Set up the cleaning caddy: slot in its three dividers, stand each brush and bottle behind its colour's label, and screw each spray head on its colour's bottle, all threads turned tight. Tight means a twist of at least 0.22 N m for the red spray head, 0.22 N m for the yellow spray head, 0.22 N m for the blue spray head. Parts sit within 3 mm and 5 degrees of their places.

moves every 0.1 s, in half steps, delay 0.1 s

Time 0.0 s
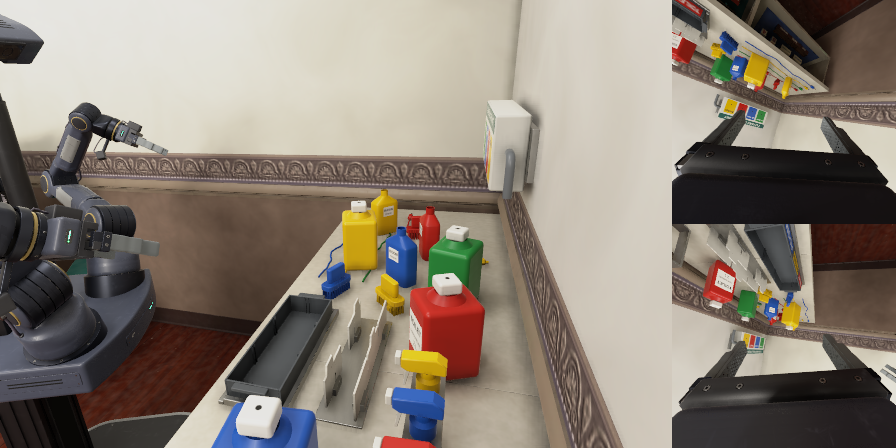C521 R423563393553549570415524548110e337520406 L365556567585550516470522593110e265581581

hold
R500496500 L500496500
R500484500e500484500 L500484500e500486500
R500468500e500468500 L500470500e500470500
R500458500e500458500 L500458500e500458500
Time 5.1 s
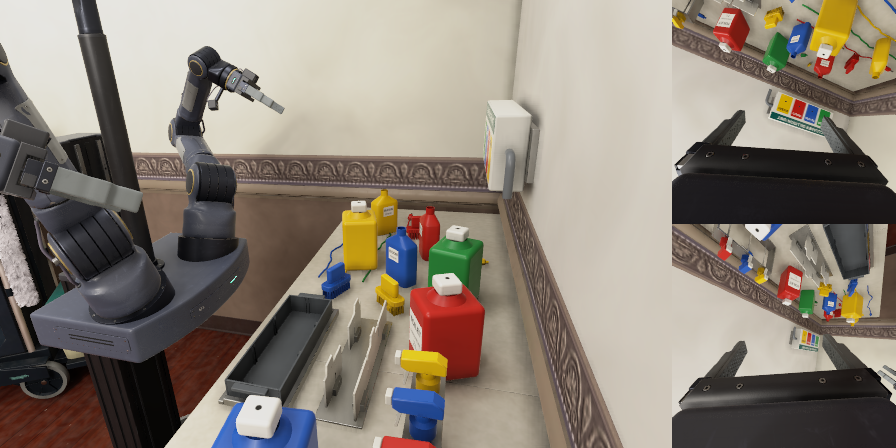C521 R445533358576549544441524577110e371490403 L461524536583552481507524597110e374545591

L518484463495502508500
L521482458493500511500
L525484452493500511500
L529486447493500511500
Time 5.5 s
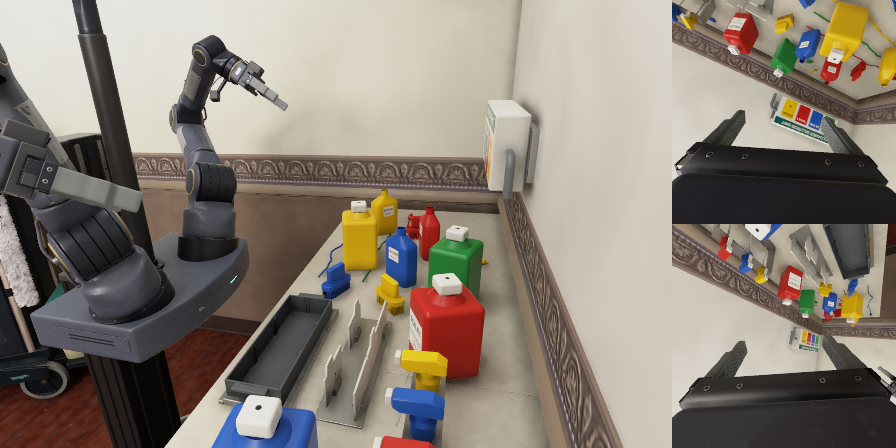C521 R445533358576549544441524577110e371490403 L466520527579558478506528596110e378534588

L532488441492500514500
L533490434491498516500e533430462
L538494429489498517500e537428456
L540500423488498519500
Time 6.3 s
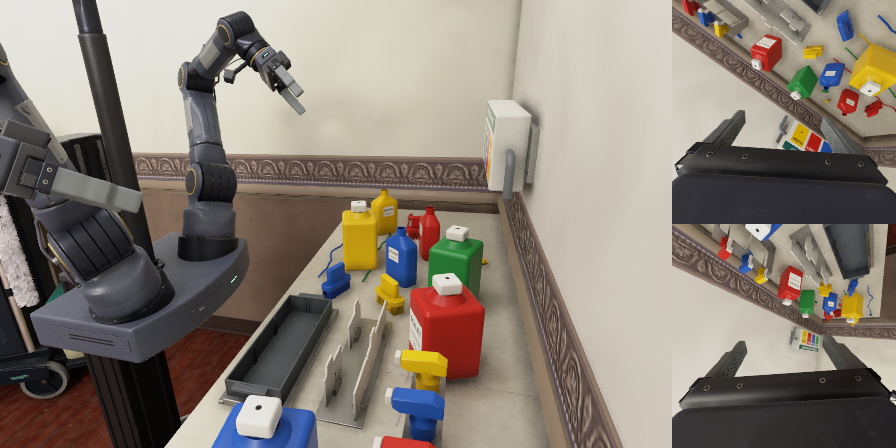C521 R445533358576549544441524577110e371490403 L482520496562573471492542590110e397504571

L550534411487492524500
L550542411486488526500
L550552409487486528500
L550560409487486528500
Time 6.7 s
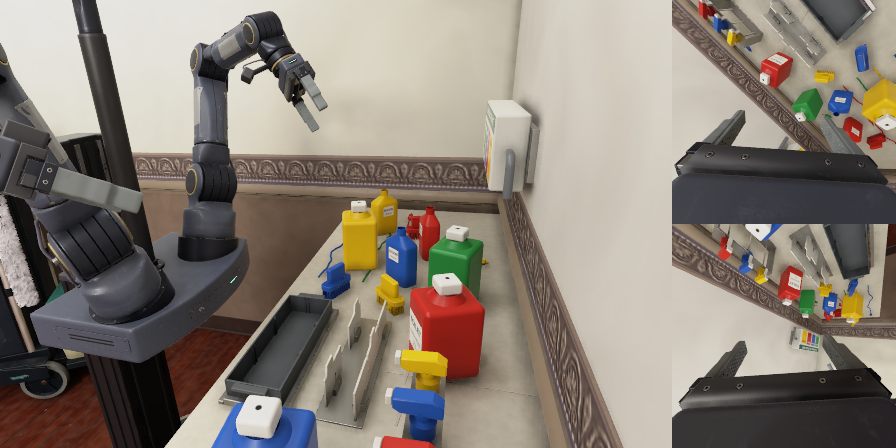C521 R445533358576549544441524577110e371490403 L494528476549581468476547585110e413494556

L548568412487486528500
L544572418488484530500
L541580421488482530500e588506427
L539588422490480529500e590516431
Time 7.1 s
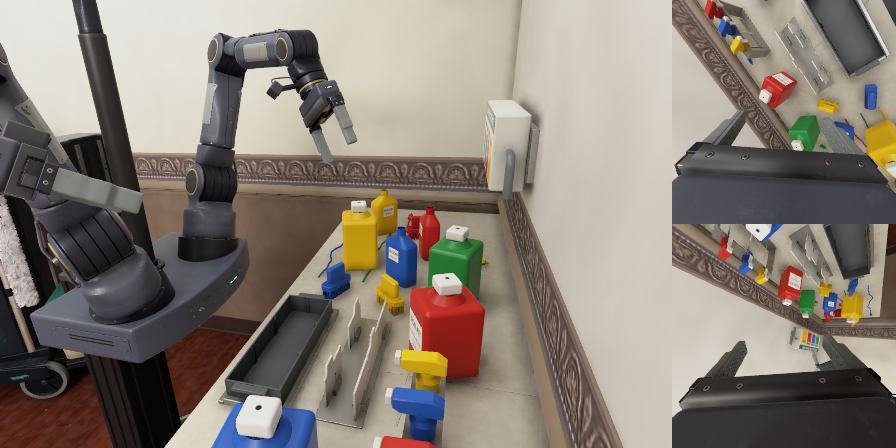C521 R445533357576549544441524577110e371490403 L504543457533588466456546577110e432490538

L535592427490480529500
L530596431491480529500
L525598435491478529500
L520596444493478526500
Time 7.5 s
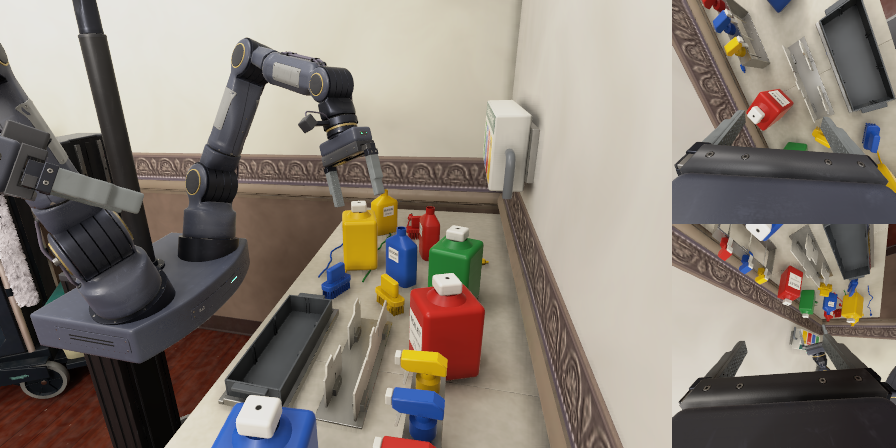C521 R445533357576549544441523577110e371490403 L512564440518592464435538565110e451495523

L515600450493478526500
L513596455494480525500
L510594458496480523500
L506590464496480523500e554554463
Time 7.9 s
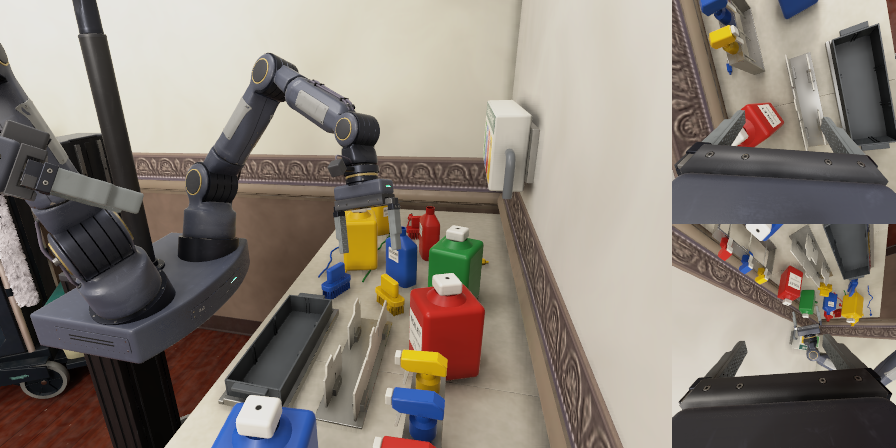C521 R445533357576549544441524577110e371490403 L516586429505592462419526552110e465504510

L502586470497480520500e550554467
L498582473499482520500
L495574476498484518500
L493568481497484516500
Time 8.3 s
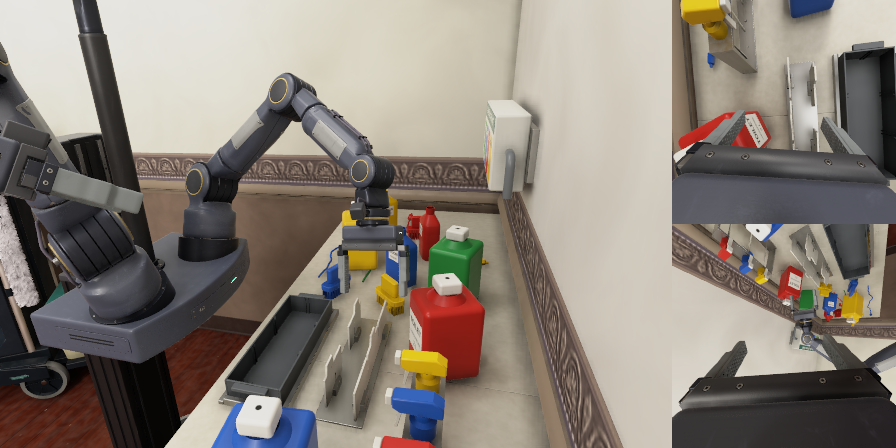C521 R445533357576549544441524577110e371490403 L516605422496592461409513539110e475516502

L494558485499486513500
L494552489500488511500
L495542491499490509500
L495530493498494507500
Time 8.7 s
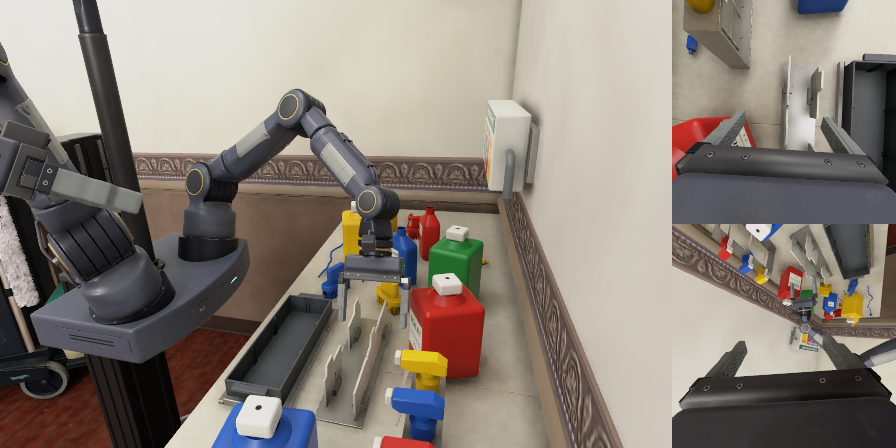C521 R445533357576549544441523577110e371490403 L515618418491591460405504530110e480524497

L494522496500496506500
L496512500500496504500
L498504501
hold
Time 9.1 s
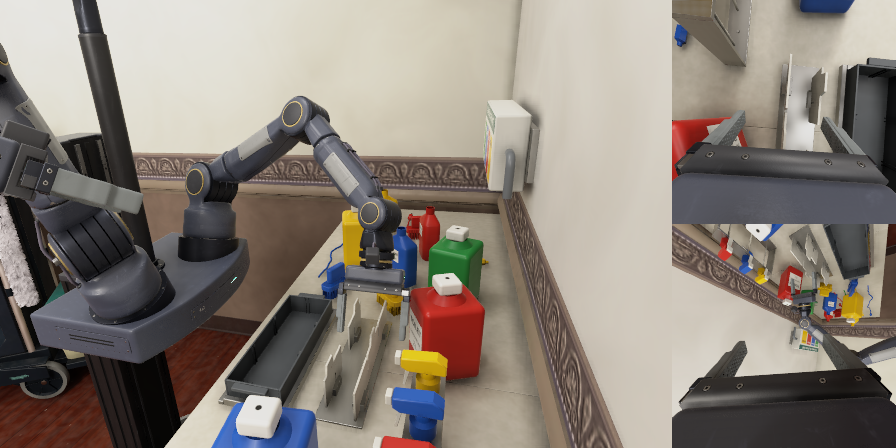C521 R445533357576549544441523577110e371490403 L515622417488590459404500526110e482528495

hold
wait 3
L498496505
hold
hold
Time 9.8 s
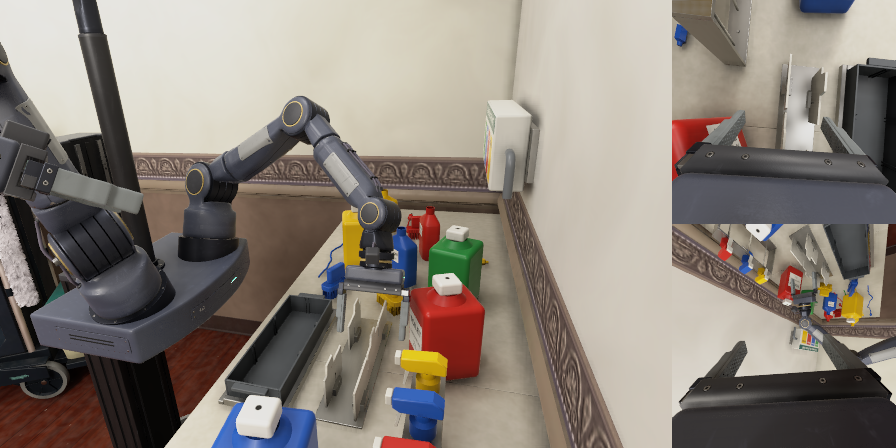C521 R445533357576549544441523577110e371490403 L514622417489590459404500526110e482528496

hold
L499498503500500500460
L499498503500500500460
L499498503500500500460
L498498501500500500460
L498498501500500500460
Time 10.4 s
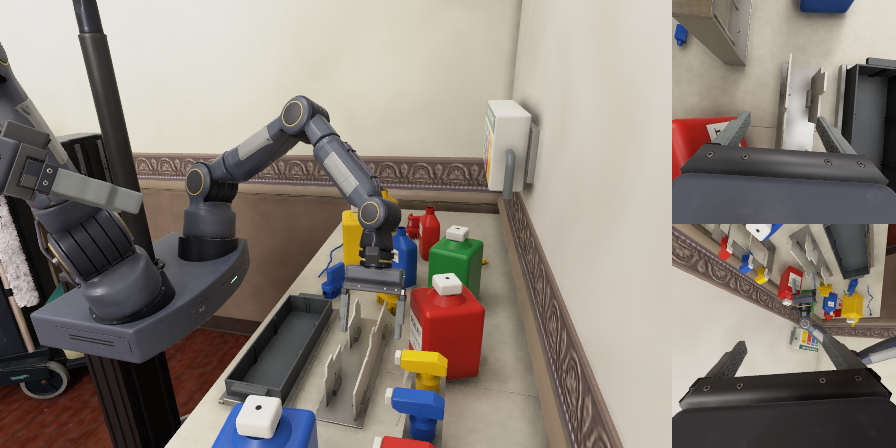C521 R445533357576549544441523577110e371490403 L515622417488590459404500526088e482528496

L499500503499500498465
hold
L499498503500500500500
hold
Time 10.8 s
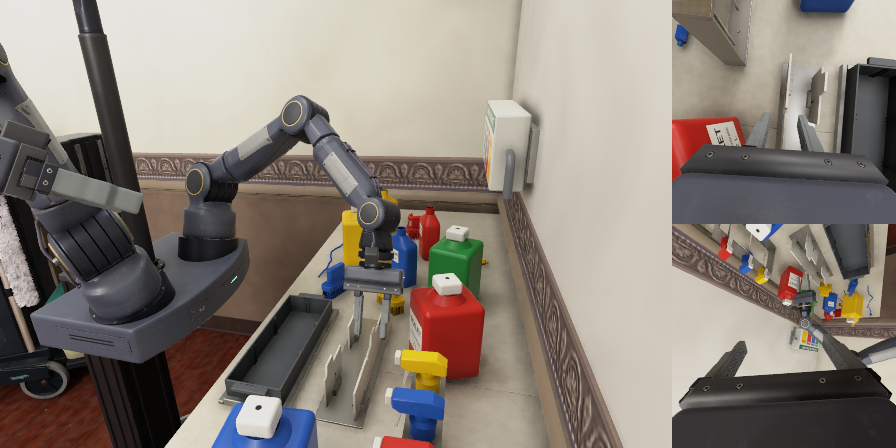C521 R445533357576549544441523577110e371490403 L514622417489590459404500526038e482528496

hold
L496506501
L494518502
L492538503
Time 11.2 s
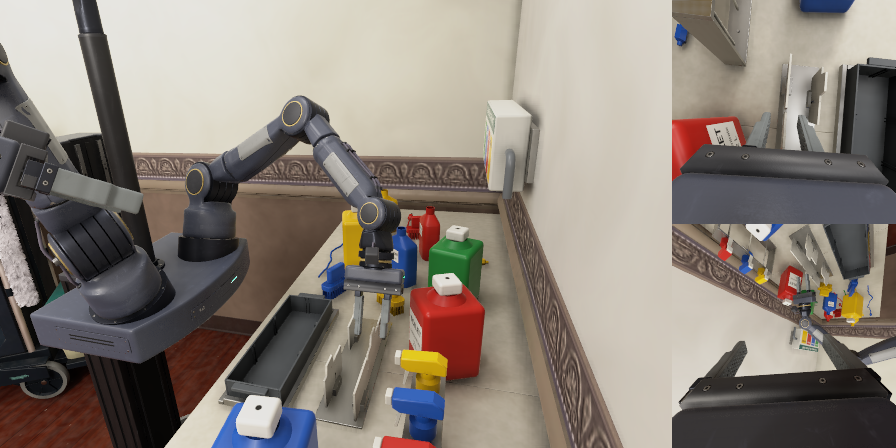C521 R445533357576549544441523577110e371490403 L514623417489590459404500526038e482528495

L492552503
L492554503
L496546501
L499534503
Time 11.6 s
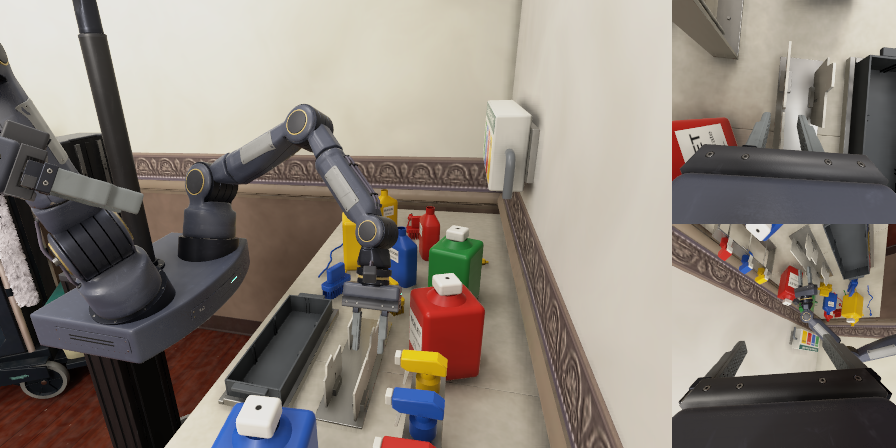C521 R445533357576549544441523577110e371490403 L513633417489590459404500526038e484533494

L499522503500502500462
L499510503
hold
L499498503
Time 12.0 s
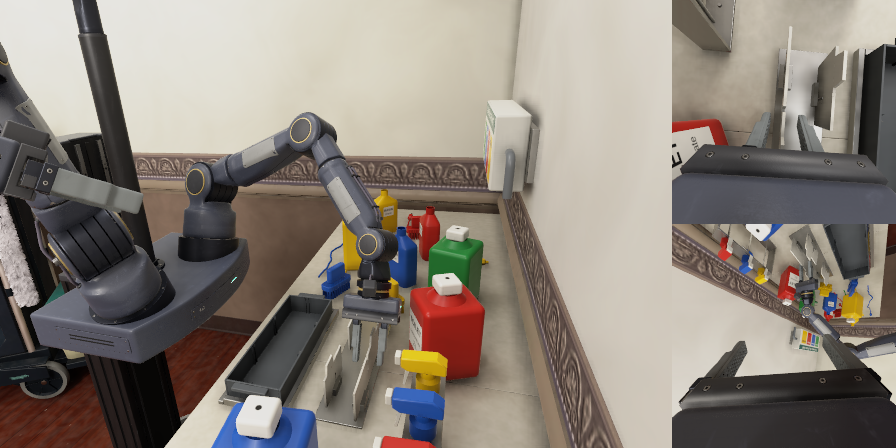C521 R445533357576549544441523577110e371490403 L513638417488591459404500527038e486537493

hold
hold
hold
hold
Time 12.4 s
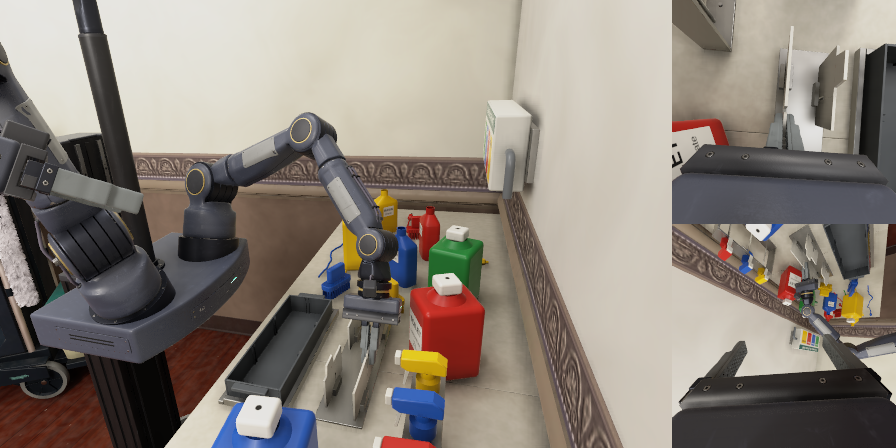C521 R445533357576549544441523577110e371490403 L513638417488591459404500527004e486537493

L497496503
L499486503
L496472501
L496452501
L491434503
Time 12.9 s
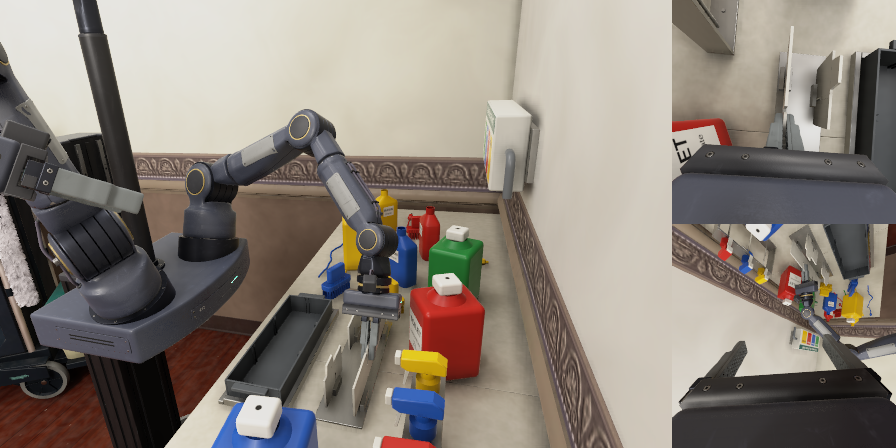C521 R445533357576549544441523577110e371490403 L513635417489590459404500527004e485536493

L474416510
L454404515
L431414521
L410432527500500500500
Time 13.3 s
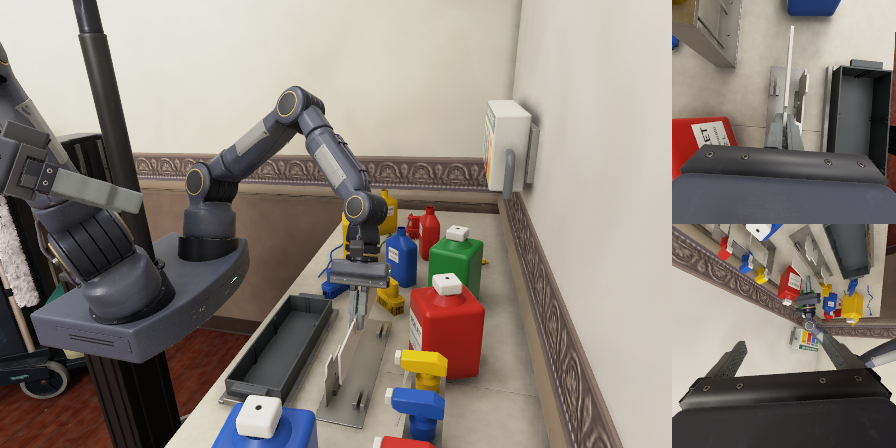C521 R445533357576549544441523577110e371490403 L506617419489590459404500527004e479523498

L397456532
L388478533
L387502533
L391522534
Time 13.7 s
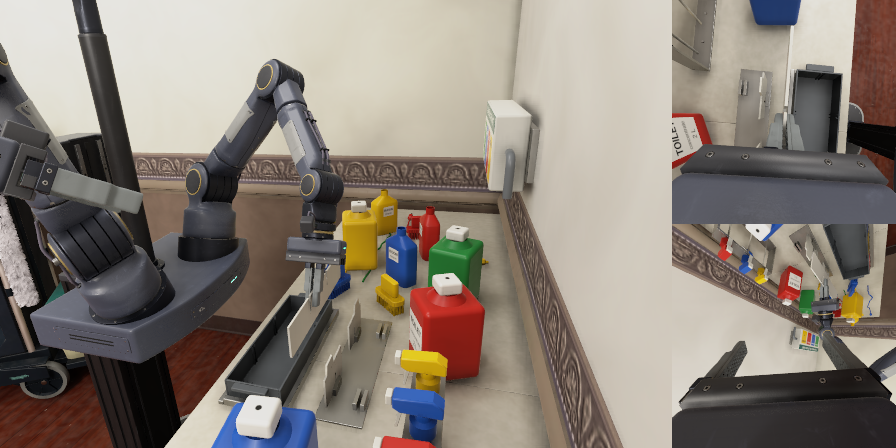C521 R445533357576549544440523577110e371490403 L483609425489590459404500527004e468508505

L408542528
L425556523
L457554516
L481542507
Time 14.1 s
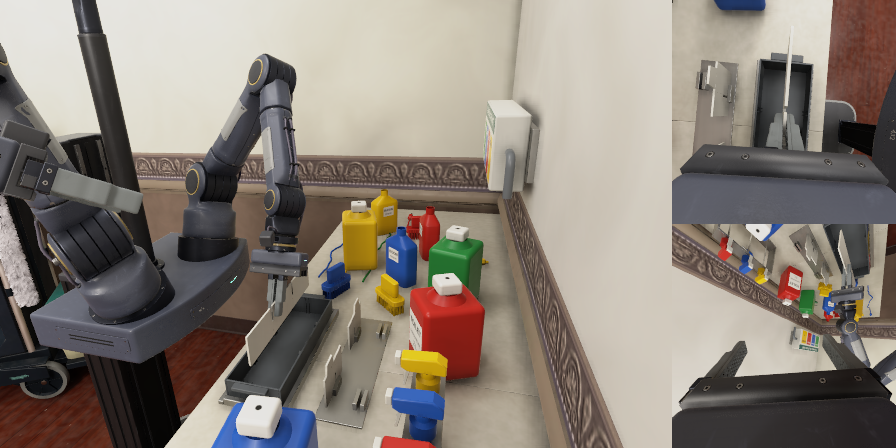C521 R445533357576549544441523577110e371490403 L465619430488590459404500527004e464505504

L495528504
L499512503
L499504503
hold
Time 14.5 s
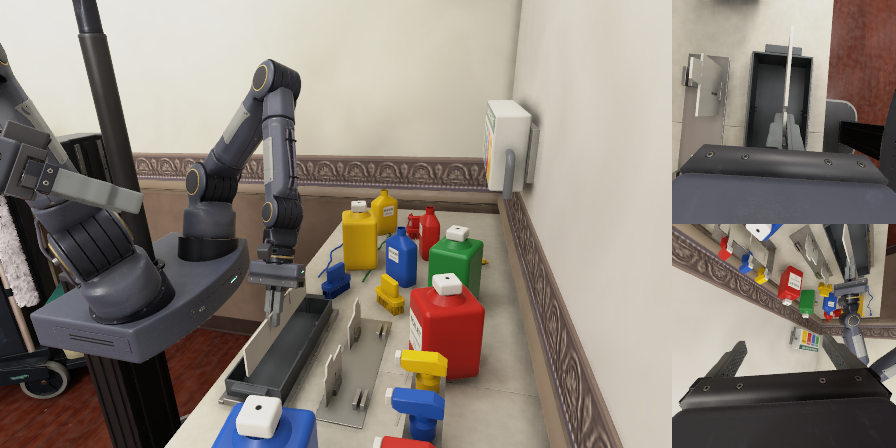C521 R445533357576549544441523577110e371490403 L464625431488590459404500527004e467508500

L499500503
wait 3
L499500503
L499504503
L501508502
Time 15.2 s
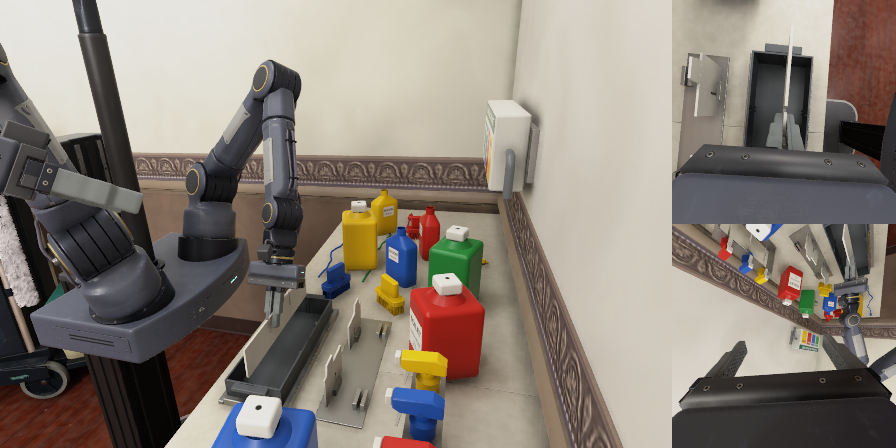C521 R445533357576549544441523577110e371490403 L464625431488590459404500527004e467508500

L501510504
L500510504
L499508503
L499510503
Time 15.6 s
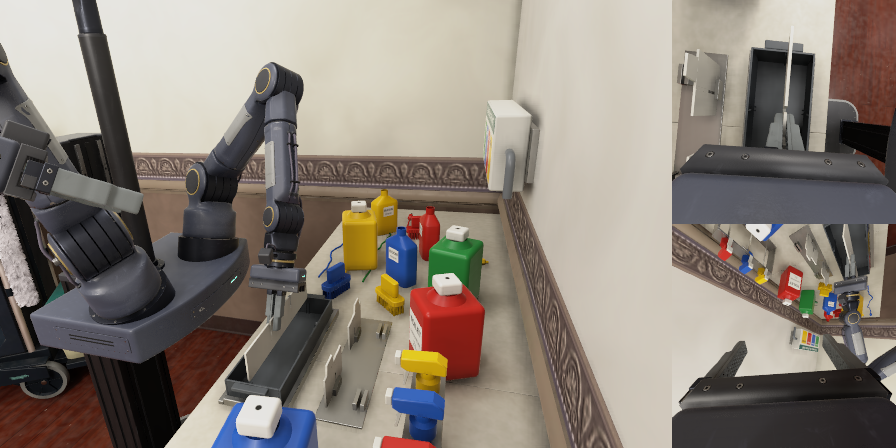C521 R445533357576549544441523577110e371490403 L464627431488590459404500527004e468510499

L499510503
L499508503
L499508503
L499510503
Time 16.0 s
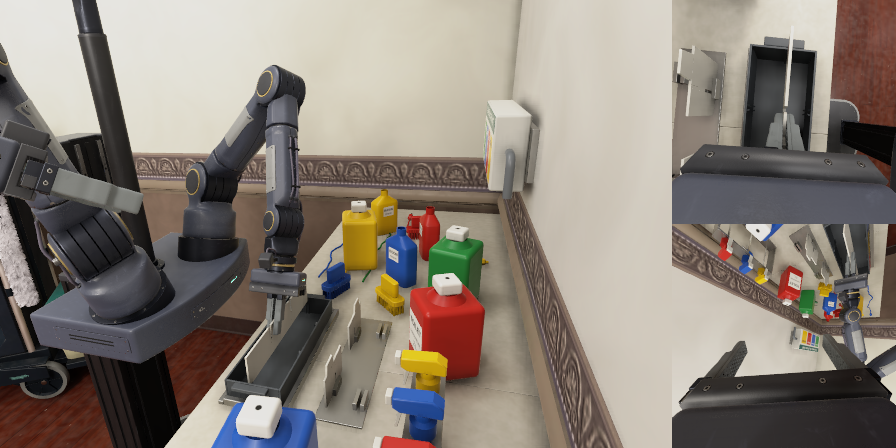C521 R445533357576549544441523577110e371490403 L464629431488590459404500527004e469511498

L499510503
L499508503
L499508503
L499510503
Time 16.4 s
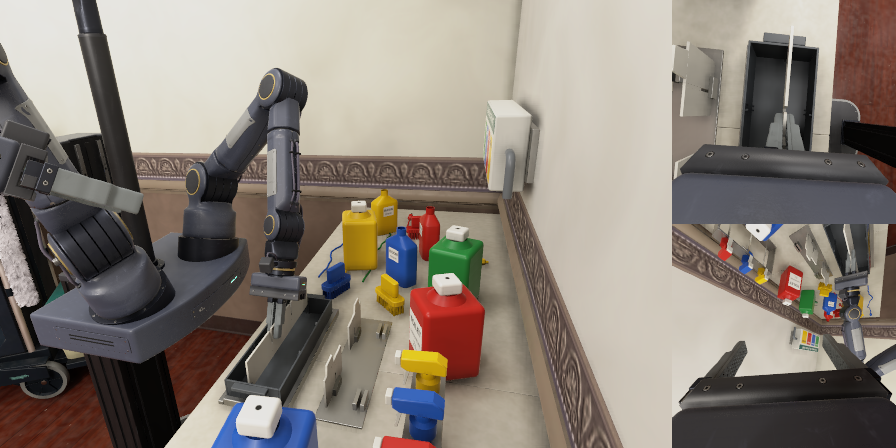C521 R445533357576549544441523577110e371490403 L464632431488590459404500527004e470513497

L499510503
L499510503
L499508503
L499508503
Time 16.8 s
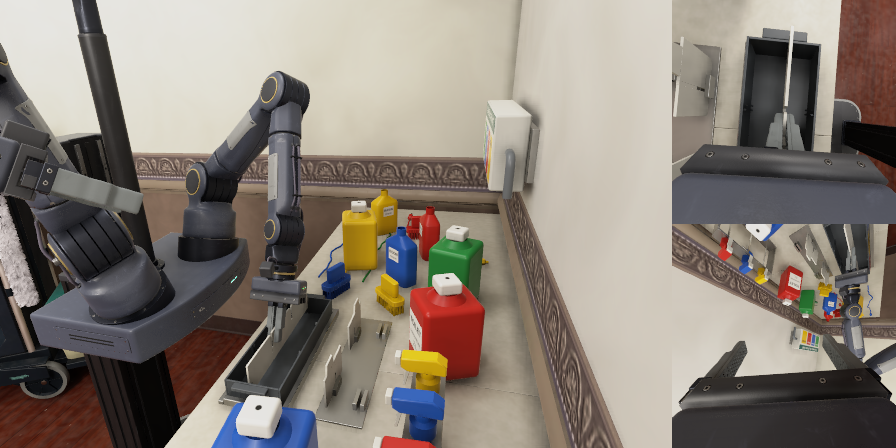C521 R445533357576549544441523577110e371490403 L464635431488590459404500527004e472515496

L499508503
L499510503
L499510503
L499508503
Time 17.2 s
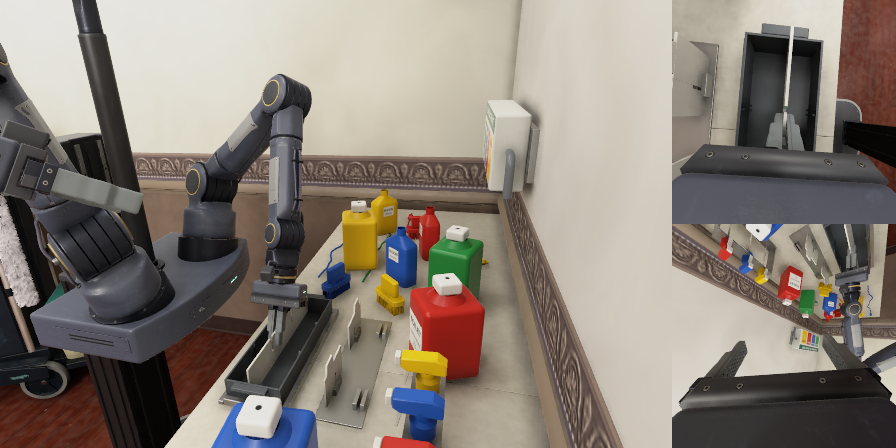C521 R445533357576549544441523577110e371490403 L464637431488590459404500527004e473516494

L499504503
L499504503
L499504503
hold
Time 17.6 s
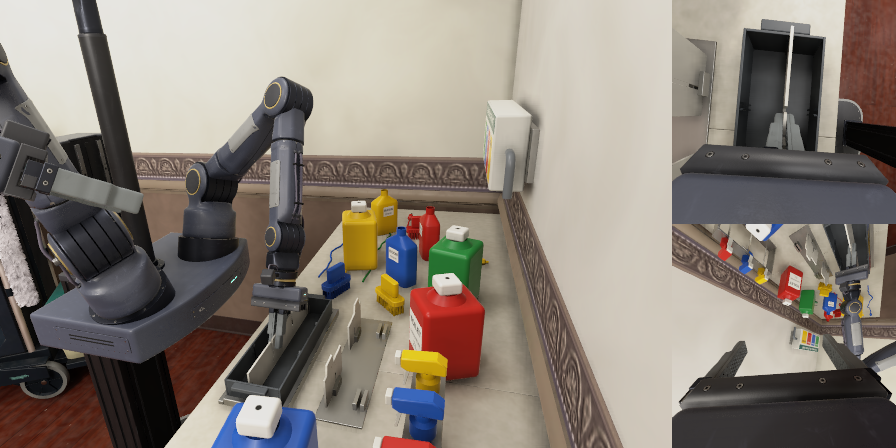C521 R445533357576549544441523577110e371490403 L464638431488590459404500527004e473518494

L499502503
hold
L499498503
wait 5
L498500501500500500517
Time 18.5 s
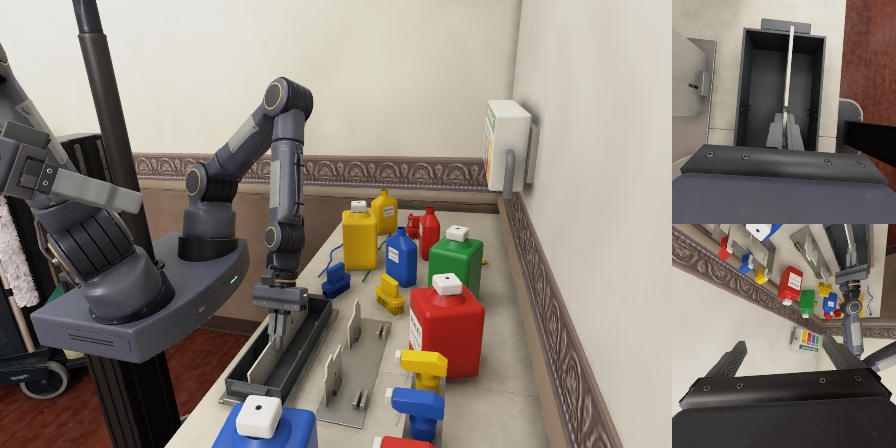C521 R445533357576549544441523577110e371490403 L464639431488591459404500527004e474518494

hold
hold
hold
hold
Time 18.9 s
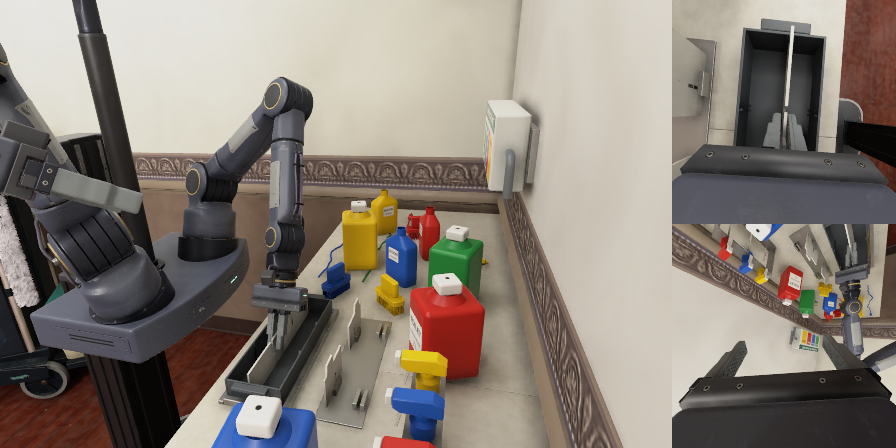C521 R445533357576549544441523577110e371490403 L464639431488591459404500527016e473518493

L499498503
L499494503
L499484503
L499470503
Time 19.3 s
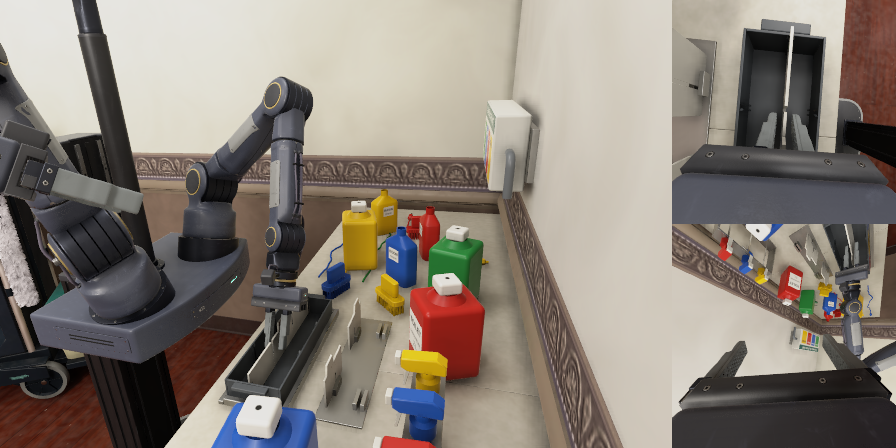C521 R445533357576549544441523577110e371490403 L464638431488591459404500527021e473517494

L499446503499498498500
L503428508499494498500
L514416527500486500500
L524412547501478502500
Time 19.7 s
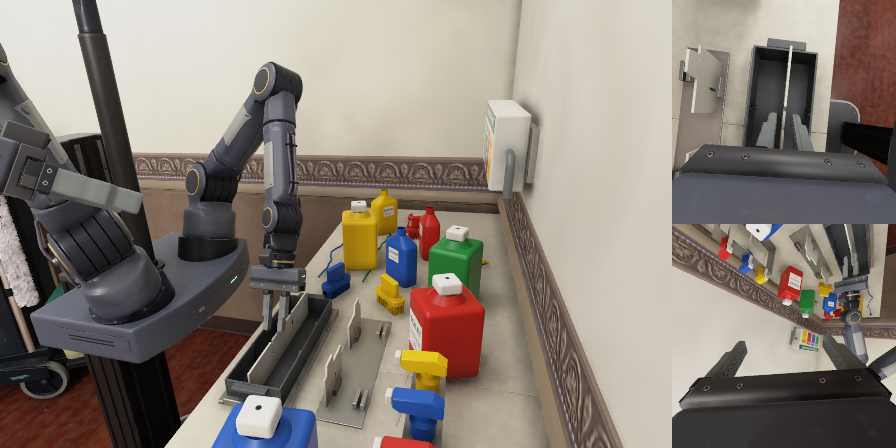C521 R445533357576549544441523577110e371490403 L465625432491591459403501524021e468509499

L535420566500470500500
L541432577500466500500
L545444581502458499500
L547454581502452499500
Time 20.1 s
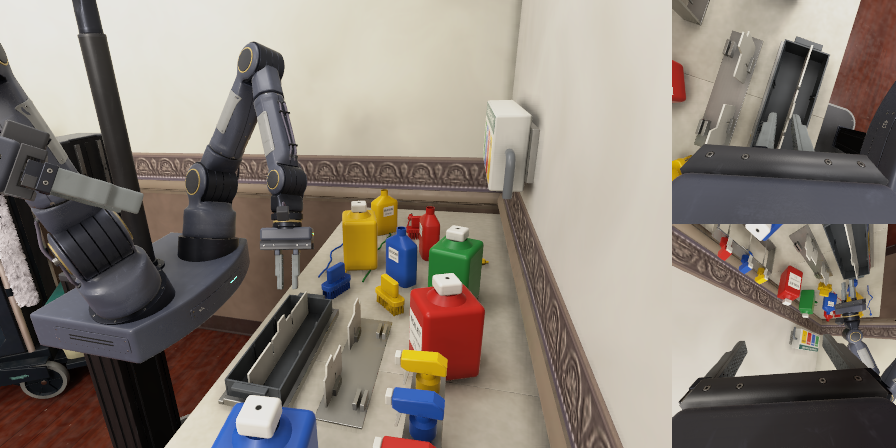C521 R445533357576549544440523577110e371490403 L473609446500591458400500500021e456498516

L544460580502448499500
L546464579503444501500
L545468577503442501500
L545472577503440501500
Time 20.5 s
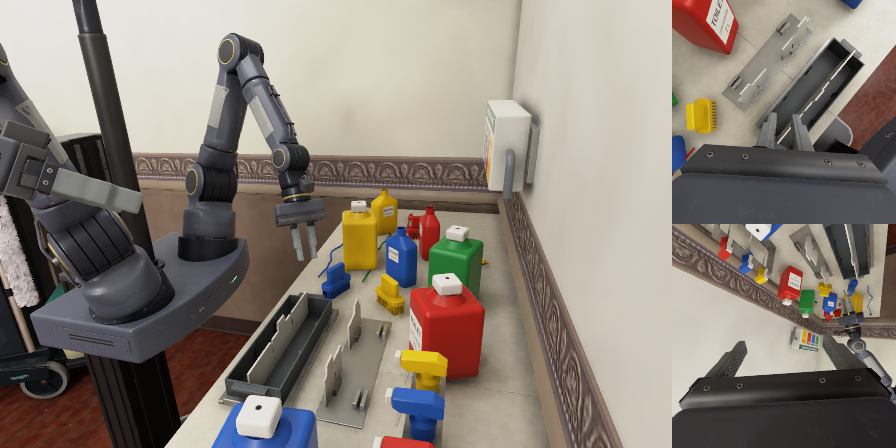C521 R445533357576549544440523577110e371490403 L483601463516591462408500461021e442491527

L544474578503440501500
L541474577502440499500
L542474578502438499500
L542476580503438501500
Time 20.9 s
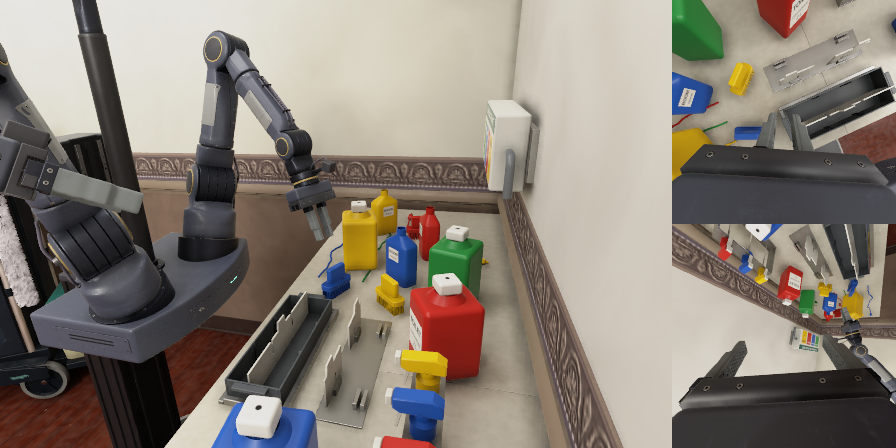C521 R445533357576549544440523577110e371490403 L492596478528592472430500429021e432489532

L546476583503440501500
L545478588503444501500
L542478591502450499500
L542478595502454499500
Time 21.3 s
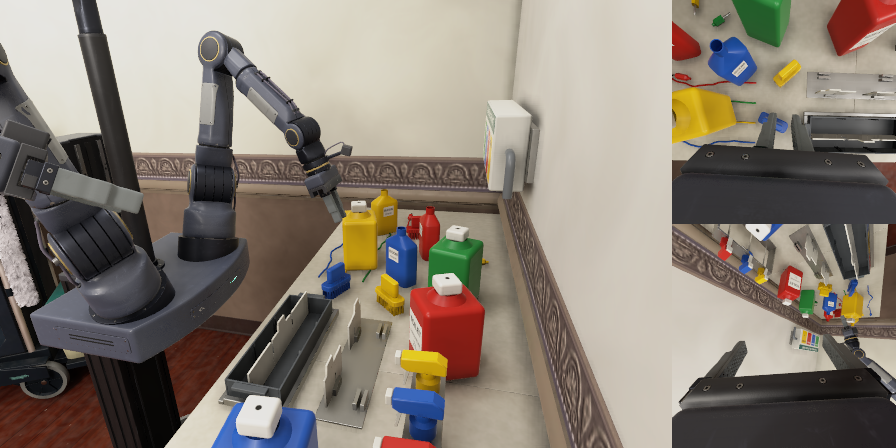C521 R445533357576549544441523577110e371490403 L502590498537592489472500404021e428489536

L542480602500458500500
L540484602501466502500
L536490598501472502500
L528496581500480500500e509500490
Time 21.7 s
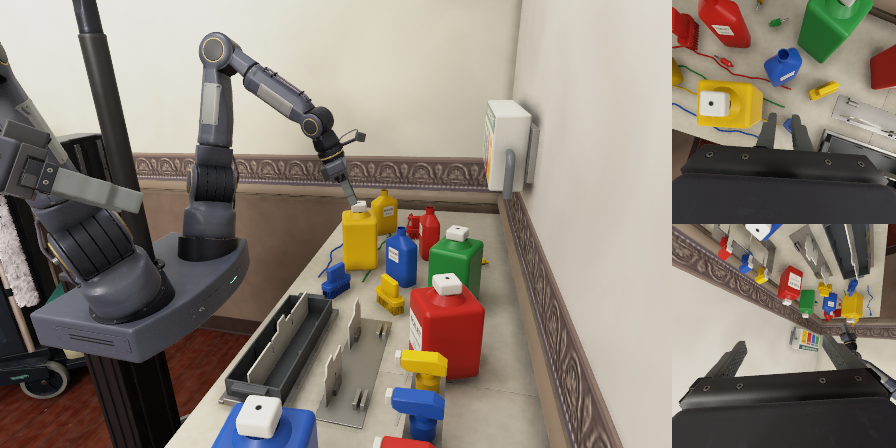C521 R445533358576549544441524577110e371490403 L511586519537593500501500400021e427489539

L518506555502488499500e512498485
L509512529502494499500e512500487
L502508512e508500493
hold
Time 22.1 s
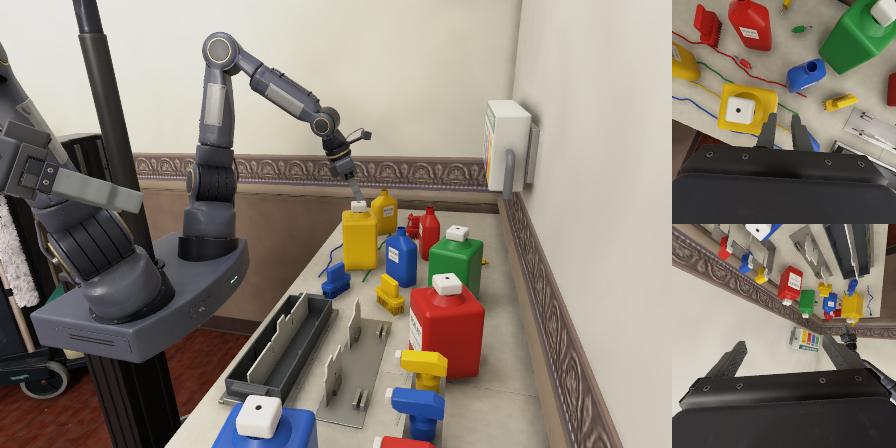C521 R445533358576549544441523577110e371490403 L515588530537593504509500400021e429489537

hold
L498500501
hold
hold
L499500498
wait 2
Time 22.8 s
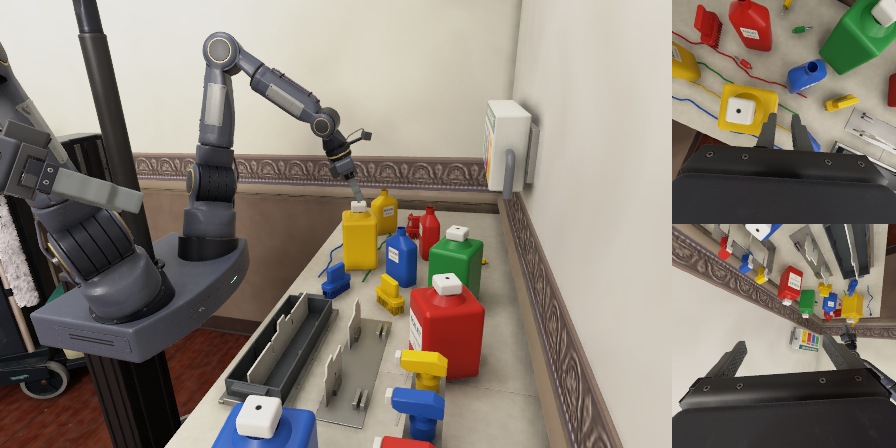C521 R445533358576549544441524577110e371490403 L515588529537593504509501400021e430489537

hold
R499500503
R505506502496496500500
R518518504489490500500
R532532505483482500500
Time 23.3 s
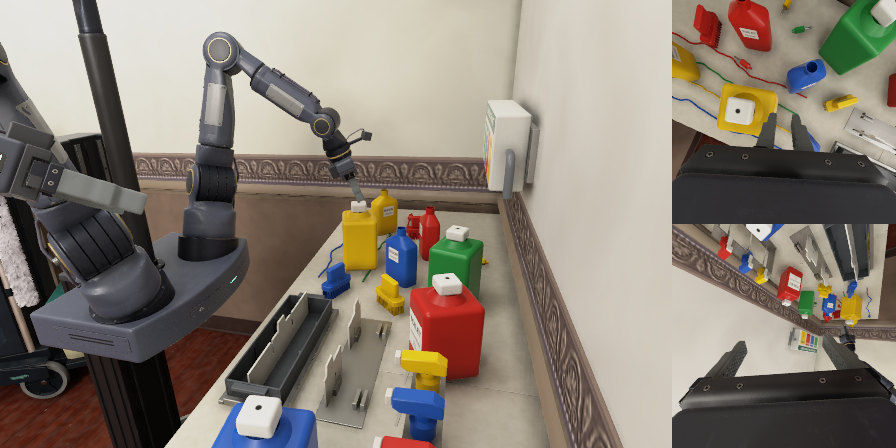C521 R446534358575549544440525576110e372490403 L515588529537593504509501400021e430489536

R545546511477474500500
R557556515470466498500
R566568523463456497500
R574578532457448494500
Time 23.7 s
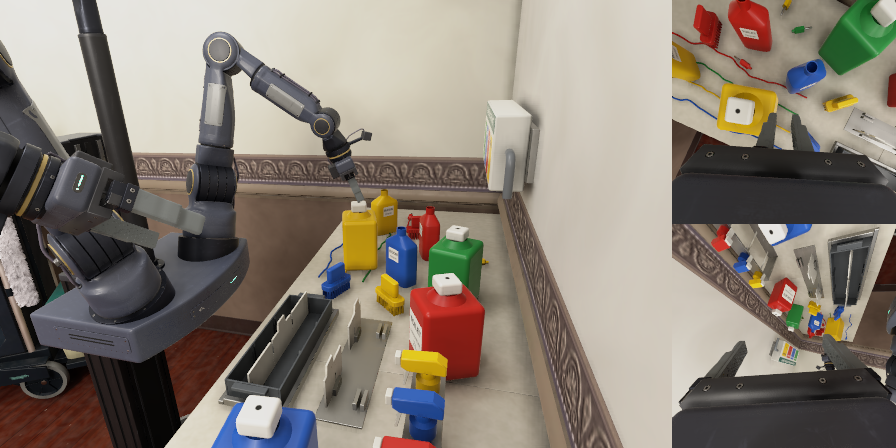C521 R457545360565558549425538554110e378491397 L515588529537593504509501400021e430489536

R582588544452440490500
R584592554452434486500
R589598567449422483500
R589600578449414478500e592524479
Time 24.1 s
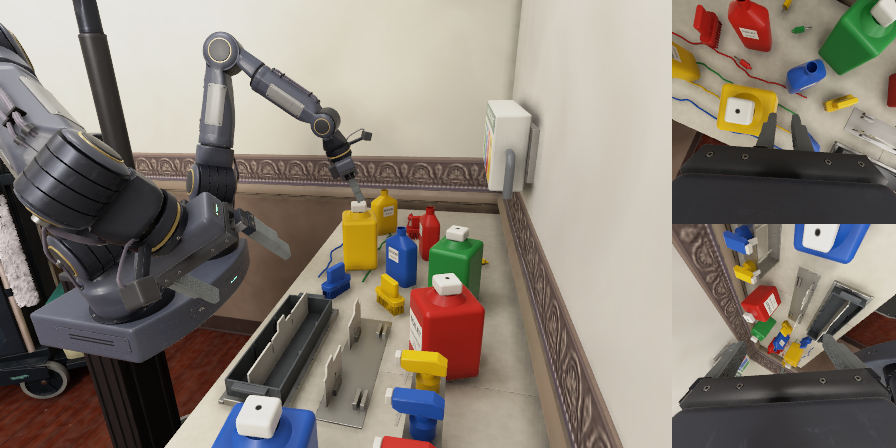C521 R476565370546572552416555498110e391494388 L515588529537593504509501400021e430489536

R587600591450408474500e598526489
R584600606452402469500e599530497
R576596613455400465500e596532507
R566592621461398463500e596534518
